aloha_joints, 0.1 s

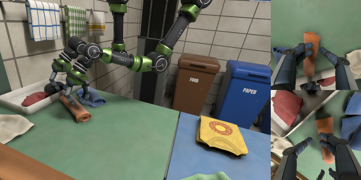R joints 12 -11 124 -16 -68 -160, 458 -338 912, 12 -7 -99, -84 53 -14, 17, tips 0 -18 146, 12 17 146, -12 17 147. L joints -44 23 84 -14 -66 -160, 525 -176 904, 4 -2 -100, 91 -42 4, 18, tips 0 18 145, 12 -17 147, -12 -17 147. Torso joints 656. Base. Camera 1011 264 1273, -86 -29 -43, -36 93 8
[-0.774, 0.393, 1.459, -0.248, -1.152, -2.784, 0.14, 0.000, 0.018, 0.145, 0.012, -0.017, 0.147, -0.012, -0.017, 0.147, 0.210, -0.184, 2.166, -0.281, -1.190, -2.788, 0.14, 0.000, -0.018, 0.146, 0.012, 0.017, 0.146, -0.012, 0.017, 0.147, 0.656, 0.000, 0.000, 0.000]

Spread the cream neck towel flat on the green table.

[-0.773, 0.350, 1.564, -0.287, -1.179, -2.763, 0.14, 0.000, 0.018, 0.145, 0.012, -0.017, 0.147, -0.012, -0.017, 0.147, 0.159, -0.169, 2.187, -0.338, -1.160, -2.755, 0.13, 0.000, -0.017, 0.145, 0.012, 0.017, 0.146, -0.012, 0.017, 0.147, 0.656, 0.000, 0.000, 0.000]
